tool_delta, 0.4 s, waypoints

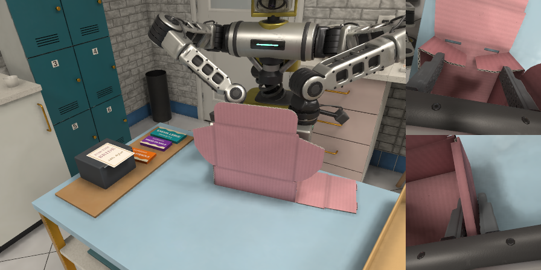R 26 514 695, -22 81 -53, -92 0 39, 15. L 212 459 624, -1 100 -1, -39 -1 -92, 80. Base. Camera 534, -3 50 86, 100 6 0

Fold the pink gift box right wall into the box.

R491502518500501500499 L503499513501501500501 B500500500
